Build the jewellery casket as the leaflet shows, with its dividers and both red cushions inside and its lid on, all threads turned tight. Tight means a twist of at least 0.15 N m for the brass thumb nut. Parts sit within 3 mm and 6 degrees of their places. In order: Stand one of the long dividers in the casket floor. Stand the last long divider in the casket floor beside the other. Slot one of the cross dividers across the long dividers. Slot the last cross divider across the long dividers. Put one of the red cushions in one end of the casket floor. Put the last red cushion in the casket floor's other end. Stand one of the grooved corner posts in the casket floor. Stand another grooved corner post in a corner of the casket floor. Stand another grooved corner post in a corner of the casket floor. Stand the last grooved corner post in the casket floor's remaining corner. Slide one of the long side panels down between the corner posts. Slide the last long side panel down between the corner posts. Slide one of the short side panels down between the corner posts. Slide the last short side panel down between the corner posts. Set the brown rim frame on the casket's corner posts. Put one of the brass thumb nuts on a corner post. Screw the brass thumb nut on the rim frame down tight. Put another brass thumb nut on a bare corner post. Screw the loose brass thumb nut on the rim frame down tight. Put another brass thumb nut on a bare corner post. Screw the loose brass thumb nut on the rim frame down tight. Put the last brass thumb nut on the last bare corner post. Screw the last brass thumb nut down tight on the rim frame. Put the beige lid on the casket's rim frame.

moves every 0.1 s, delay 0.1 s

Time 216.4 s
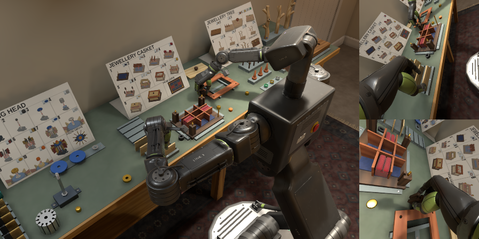C542 R524774601500600500404501472011t515527625i515562626m506544574r490540566l479539559e617711592 L480754491500600500486500401018t515476624i515430626m507457574r490460566l478461560e483699393

R501490500t501512497i502488496l501500497
R501479499m500500497r500500497l501500497
R501466499t501512497i501489497m500500497r500500497l501500497
R501457499m500500497r500500497
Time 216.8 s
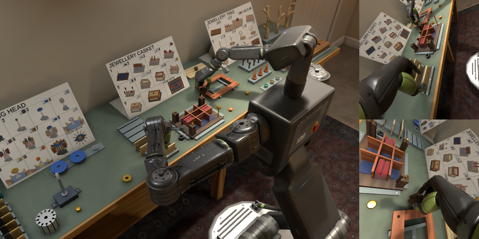C542 R524766601500600500404501472010t515527624i515561625m506544571r490540562l479539556e619707592 L480754491500600500486500401018t515476624i515430626m507457574r490460566l478461560e483699393

R501451500m500500497r500500497l500500498e503475502
R502452498499502500500i502488496m500500497r500500497l500500498e503474502
R504463492499508500500e509477501
R508479485499515500500m500500497r500501497l500501498e516480501
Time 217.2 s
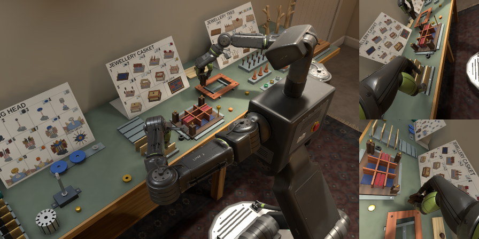C542 R525747599501600500403501477010t515528624i515561626m507544567r491540559l479539553e621697593 L480754491501600500486500401018t515476624i515430626m507457574r490460566l478461560e483699394

R510489480500518500500e519482500
R512498475500518500500m500500497 Le500499501
R513501473499518500500r499501499l500501499
R512500474499518500500
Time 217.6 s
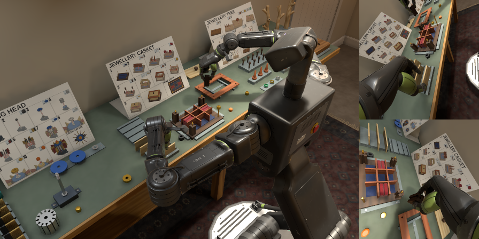C542 R529744590500600501400500504010t515528624i515561626m507544564r490541557l479540552e629690593 L480753491500600500486500401018t515476624i515430626m507457574r490460566l478461560e483699393

R513503474499519500500
R512500474499519500500m500501499r500502499l500501500
R513501473499519500500
R513501473499518500500
